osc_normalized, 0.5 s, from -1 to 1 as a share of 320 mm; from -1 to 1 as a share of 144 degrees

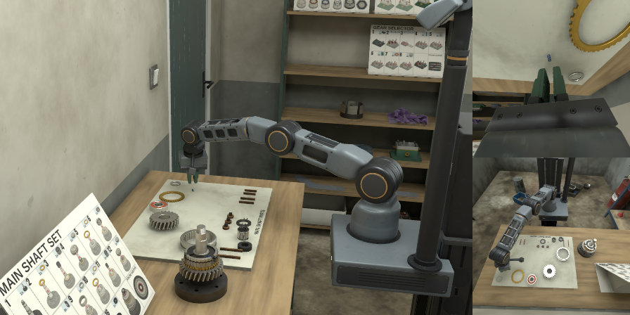R 673 -273 61, 8 -21 -98, 93 36 0, 11. Base. Camera 269 1510 793, 13 -93 -34, -99 -15 2

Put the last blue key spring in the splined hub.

[-0.002, -0.006, -0.093, -0.036, -0.012, -0.015, 0.77, 0.000, 0.000, 0.000]
